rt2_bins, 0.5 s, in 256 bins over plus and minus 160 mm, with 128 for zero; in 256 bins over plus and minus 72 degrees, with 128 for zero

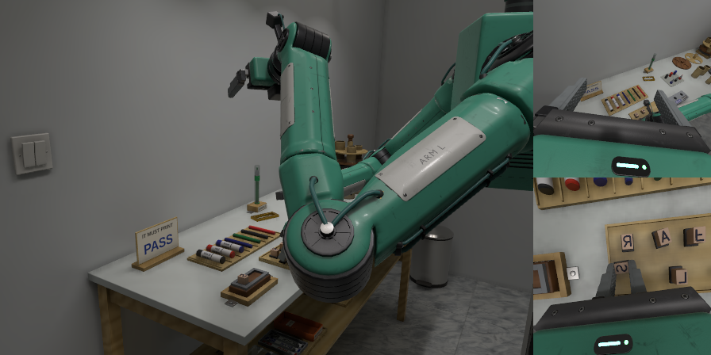R 540 -114 881, 39 -8 -92, -21 -98 0, 21. L 555 81 1336, 62 -68 -39, -76 -65 -6, 110. Camera 263 947 1377, 29 -93 -24, -95 -30 1

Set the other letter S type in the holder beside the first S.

0 129 130 153 128 128 131 219 128 128 128 128 128 128 0
